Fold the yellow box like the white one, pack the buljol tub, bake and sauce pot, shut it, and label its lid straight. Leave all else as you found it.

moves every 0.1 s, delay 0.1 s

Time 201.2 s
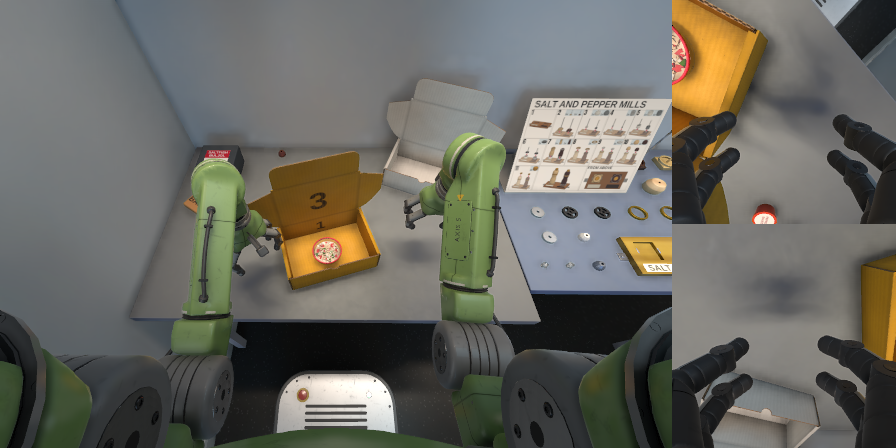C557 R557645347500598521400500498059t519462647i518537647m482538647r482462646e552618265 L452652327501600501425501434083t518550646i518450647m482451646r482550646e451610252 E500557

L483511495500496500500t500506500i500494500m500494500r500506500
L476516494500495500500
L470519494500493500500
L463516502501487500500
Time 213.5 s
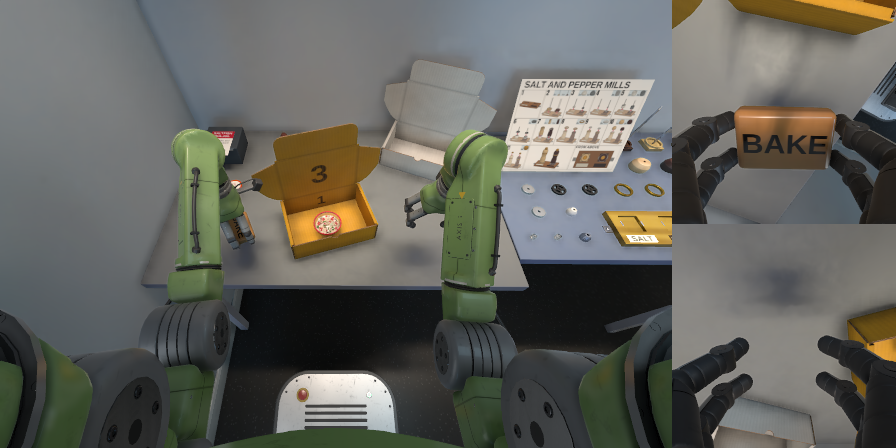C557 R557644347500598521400500498059t519462647i518537647m482538647r482462646e552616265 L442651345500600501541501409080t518549647i518453647m482452647r482548647e448607270 E500557

L555499510499506500500
L554498513499505499500
L554498513500504499500
L554498514501504499500
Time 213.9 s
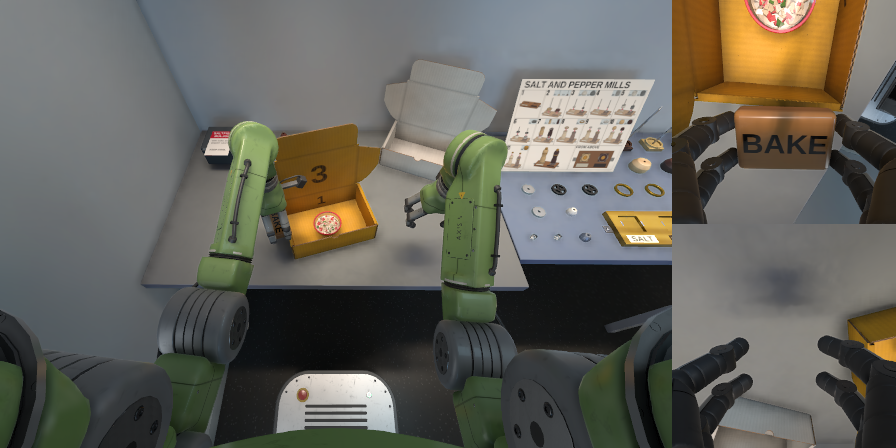C557 R557644347500598521400500498059t519462647i518537647m482538647r482462646e552616265 L466651349499600499533500406080t518549647i518453647m482452647r482548647e455604274 E500557

L554498514501504499500
L553499516500503499500
L552499518
L552499520
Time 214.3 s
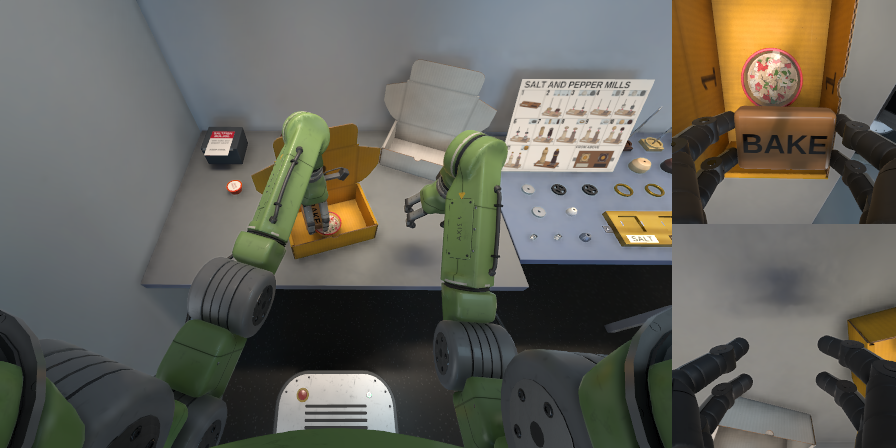C557 R557644347500598521400500498059t519462647i518537647m482538647r482462646e552616265 L489651356499600499528499404080t518549647i518453647m482452647r482548647e464601283 E500557

L551500520
L545500517
L536499513
L520498507
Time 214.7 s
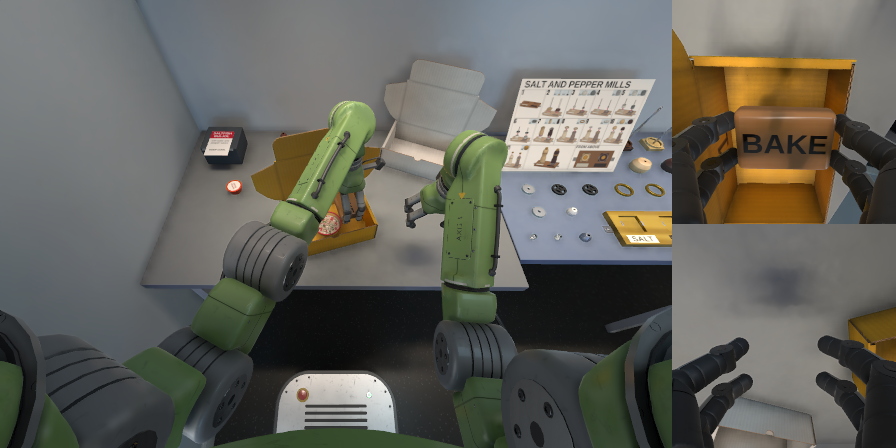C557 R557644347500598521400500498059t519462647i518537647m482538647r482462646e551616264 L510651364499600499528499404080t518549647i518453647m482452647r482548647e475595294 E500557

L506498502
hold
L498500500501500499500
hold
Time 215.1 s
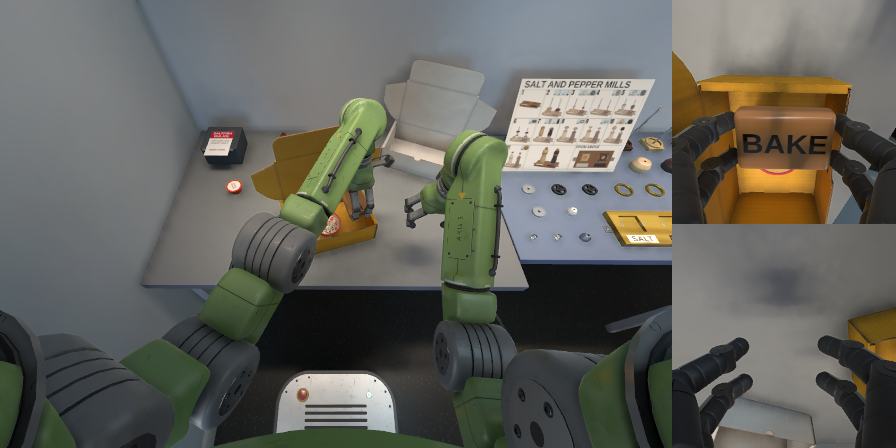C557 R557644347500598521400500498059t519462647i518537647m482538647r482462646e551616264 L513651365500600499528500404080t518549647i518453647m482452647r482548647e478593297 E500557

L499499499
hold
hold
hold
hold
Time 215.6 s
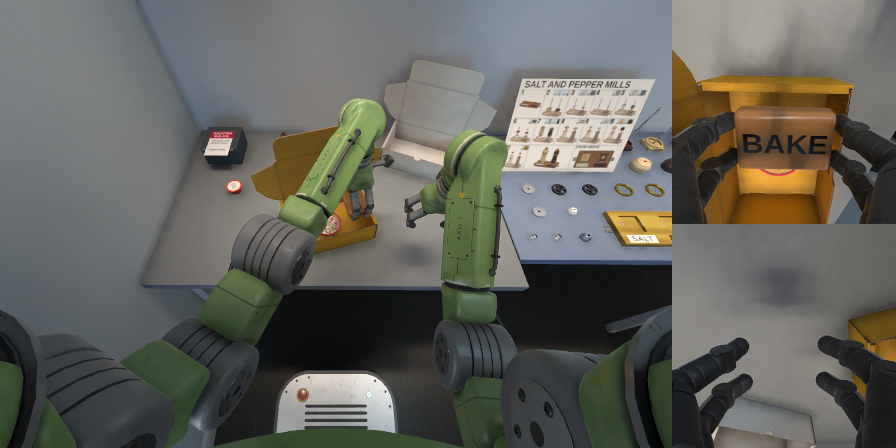C557 R557644347500598521400500498059t519462647i518537647m482538647r482462646e551616264 L513651365500600500528500404080t518549647i518453647m482452647r482548647e478593296 E500557

L498499500
L497499500
hold
hold
hold
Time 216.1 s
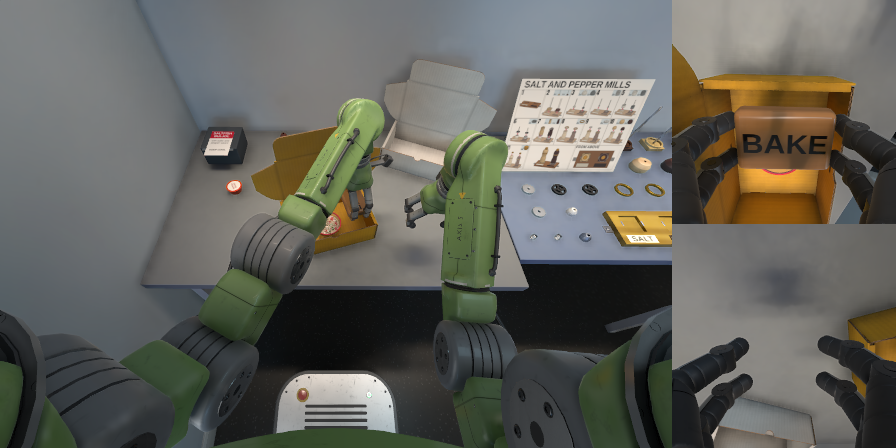C557 R557644347500598521400500498059t519462647i518537647m482538647r482462646e551616264 L513651366500600500528500404080t518549647i518453647m482452647r482548647e478593297 E500557

L499508499
L499517500
L498526502
L498531503
